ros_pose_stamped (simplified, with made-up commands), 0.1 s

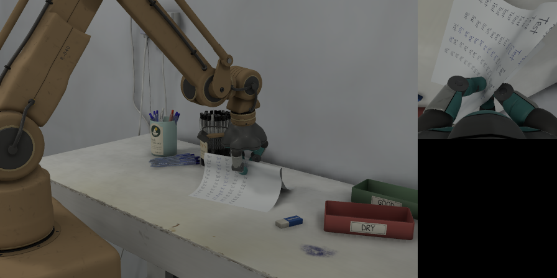R 593 4 64, 13 6 -99, 89 44 15, 0, tips 0 -13 113, 7 4 118, -7 4 119. Camera -186 -910 447, 57 78 -25, 81 -59 0
pose: {position: {x: 0.5932, y: 0.0035, z: 0.0640}, orientation: {x: 0.525, y: 0.848, z: 0.062, w: 0.038}}
gripper: {position: 0.0000}
thumb: {thumb_x: 0.0000, thumb_y: -0.0130, thumb_z: 0.1134}
index: {index_x: 0.0069, index_y: 0.0040, index_z: 0.1183}
middle: {middle_x: -0.0072, middle_y: 0.0042, middle_z: 0.1185}

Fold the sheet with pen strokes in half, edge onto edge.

pose: {position: {x: 0.6054, y: 0.0096, z: 0.1047}, orientation: {x: 0.519, y: 0.838, z: 0.144, w: 0.087}}
gripper: {position: 0.0105}
thumb: {thumb_x: 0.0000, thumb_y: -0.0003, thumb_z: 0.1041}
index: {index_x: -0.0201, index_y: -0.0110, index_z: 0.0833}
middle: {middle_x: 0.0199, middle_y: -0.0119, middle_z: 0.0824}
